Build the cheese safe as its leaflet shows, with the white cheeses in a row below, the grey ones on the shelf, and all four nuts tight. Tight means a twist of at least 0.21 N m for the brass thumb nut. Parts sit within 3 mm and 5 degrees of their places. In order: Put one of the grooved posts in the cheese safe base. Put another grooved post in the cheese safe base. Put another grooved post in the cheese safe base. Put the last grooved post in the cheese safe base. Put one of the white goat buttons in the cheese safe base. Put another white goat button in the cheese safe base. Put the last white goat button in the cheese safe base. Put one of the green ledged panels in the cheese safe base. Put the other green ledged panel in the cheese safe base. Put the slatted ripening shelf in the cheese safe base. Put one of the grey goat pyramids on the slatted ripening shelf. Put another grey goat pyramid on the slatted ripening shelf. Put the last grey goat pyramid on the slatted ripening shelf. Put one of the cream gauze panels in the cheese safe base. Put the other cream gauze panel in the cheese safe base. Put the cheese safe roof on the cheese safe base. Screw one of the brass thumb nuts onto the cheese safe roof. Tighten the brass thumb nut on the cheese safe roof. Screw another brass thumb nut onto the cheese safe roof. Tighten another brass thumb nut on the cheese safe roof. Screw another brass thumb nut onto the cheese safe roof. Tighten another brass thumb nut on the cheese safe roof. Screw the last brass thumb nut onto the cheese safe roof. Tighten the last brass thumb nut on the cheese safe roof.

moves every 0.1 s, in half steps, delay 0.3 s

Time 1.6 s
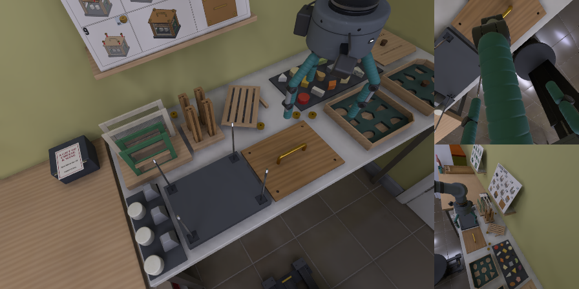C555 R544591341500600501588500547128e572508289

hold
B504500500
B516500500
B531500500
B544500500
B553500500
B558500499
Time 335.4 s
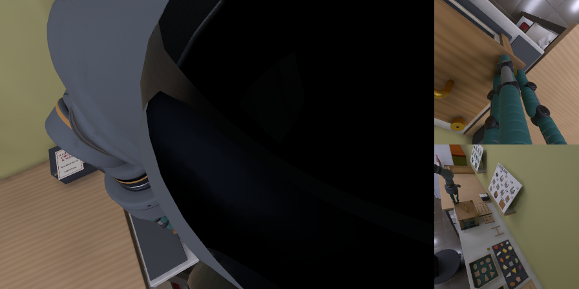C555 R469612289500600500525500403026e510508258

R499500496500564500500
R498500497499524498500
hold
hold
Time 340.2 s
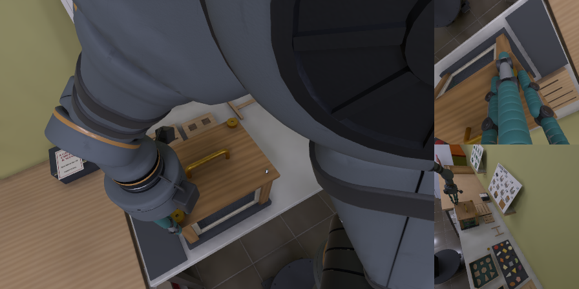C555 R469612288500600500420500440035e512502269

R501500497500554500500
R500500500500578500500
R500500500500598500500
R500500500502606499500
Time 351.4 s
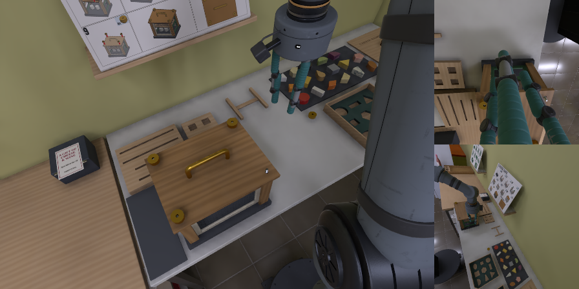C555 R534601354500600499595500470040e535505297

R568546568503470501500
R566544569503470501500
R567544571502470499500
R566546569502470499500
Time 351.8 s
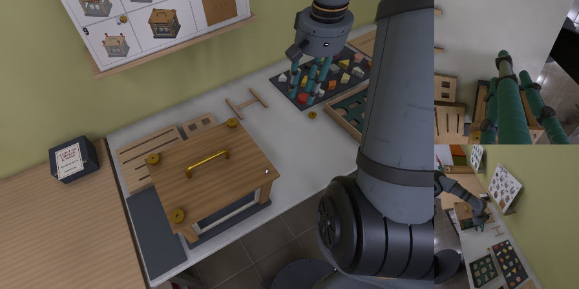C555 R549611369500600499600500493040e543511314

R563544567503470501500e543548563
R559540562503472501500
R545530547503480501500
R528518532503488501500
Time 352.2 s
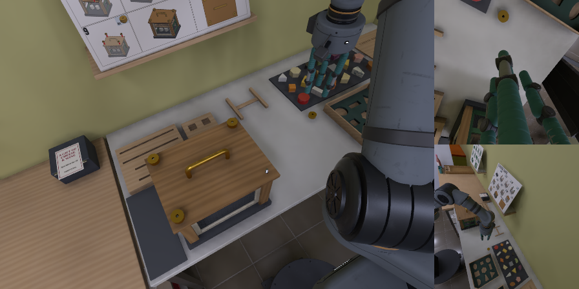C555 R564620383500600498599500516040e553520330

R513508516503494501500
hold
hold
R497498499502500499500
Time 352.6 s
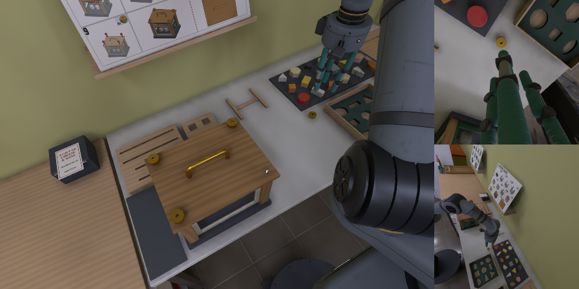C555 R573626392500600499596501529040e560528340

hold
R500504500
R500516500e500516500
R500532500e499534498
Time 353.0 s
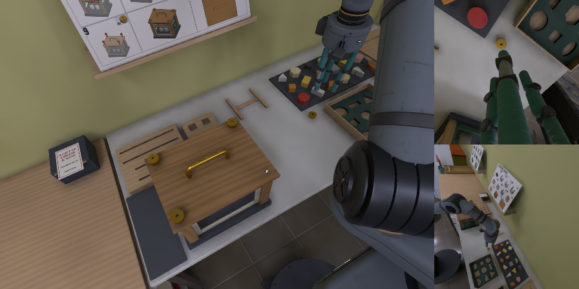C555 R573626393500600500595500530040e560528340

R500544500e500546500
R501552502e501550502
R500556500e499552503
R500548500e500546500
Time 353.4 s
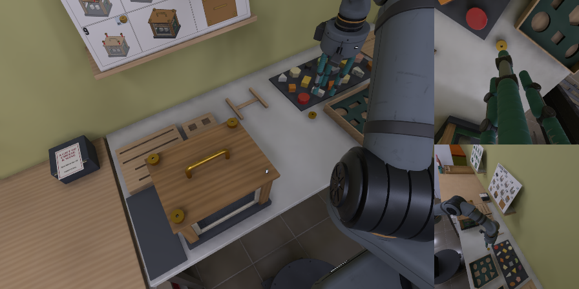C555 R573631392500600500595500530040e560532340

R500544500e500542500
R500542500e500542500
R500540500e500540500
R500536500e499538498
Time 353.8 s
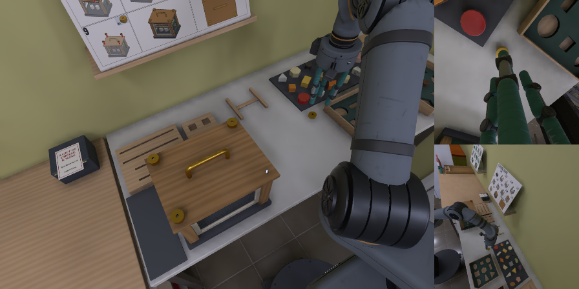C555 R573642393500600500595500530040e560542340

R500526500e501532497
Re501516497
R500502500
hold
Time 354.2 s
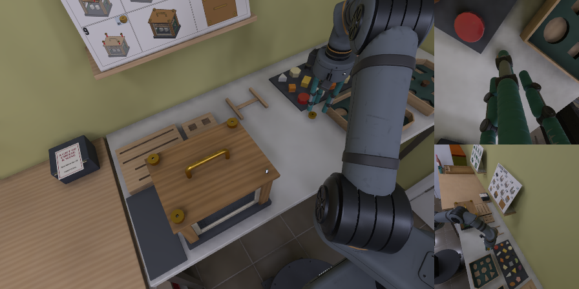C555 R573651393500600500595500530040e560551340

hold
hold
R498508501500500500506
R496516501500498500500
R497528502
